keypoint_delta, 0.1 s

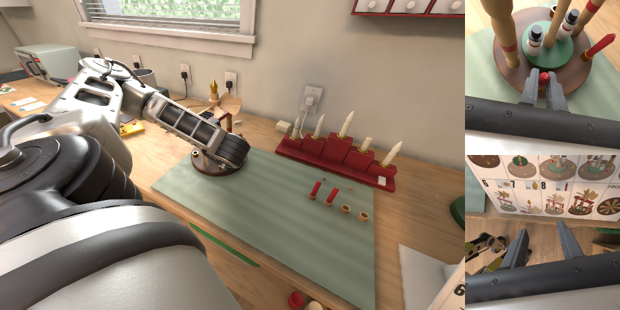R 467 233 -120, 12 87 49, 97 0 -24, 44. L -36 388 438, -18 70 69, 97 0 25, 13. Base. Head 49 41. Camera 1328, 0 65 76, 100 0 0

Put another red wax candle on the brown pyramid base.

R500500500 L500501500520500505479500495 B500500500 E499500
